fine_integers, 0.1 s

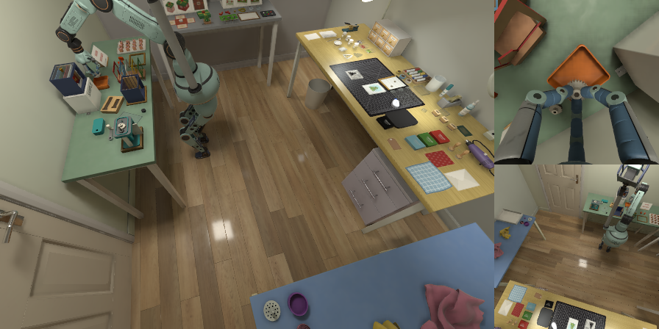R 551 -75 912, 0 0 -100, 91 41 0, 12, tips 0 -14 146, 11 9 146, -11 6 144. Base. Camera -240 1318 1760, -10 -50 -86, -98 18 1
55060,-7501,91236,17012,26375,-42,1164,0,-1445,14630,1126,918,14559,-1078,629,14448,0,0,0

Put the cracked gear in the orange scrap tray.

55063,-7503,90536,16976,26355,-39,0,0,-938,14430,728,703,14357,-576,324,14146,8,1,-1
